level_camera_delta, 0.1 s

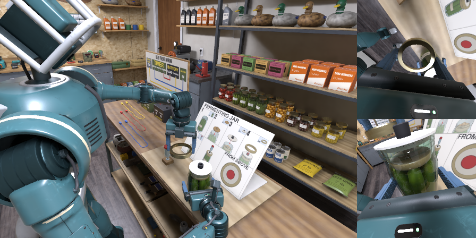R 84 564 592, -17 17 97, 99 0 17, 108. L 14 457 671, 0 100 2, 98 0 -20, 90. Camera 663, 0 44 90, 100 -1 0

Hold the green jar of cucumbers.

R499500499500500500460 L519480459499470499490
